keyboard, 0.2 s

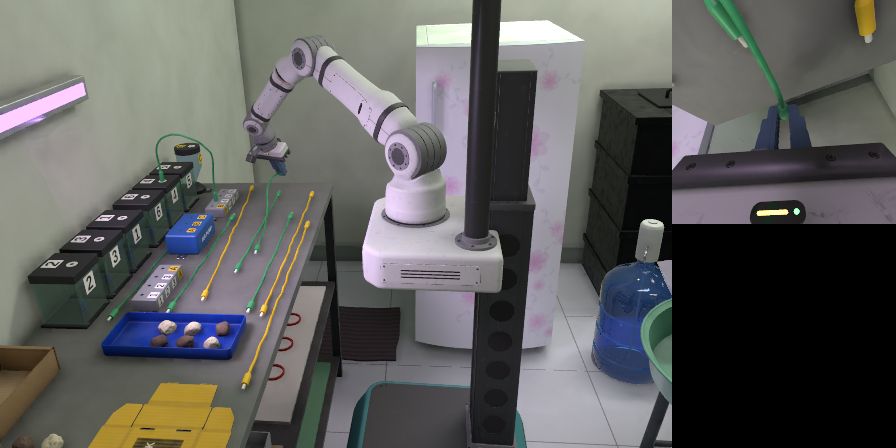R -219 663 1939, 23 88 41, -87 0 50, 11. Base. Camera 1518, -2 41 91, 100 5 0

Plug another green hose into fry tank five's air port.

> a14 r11 w3 k5 e5 j3 x10
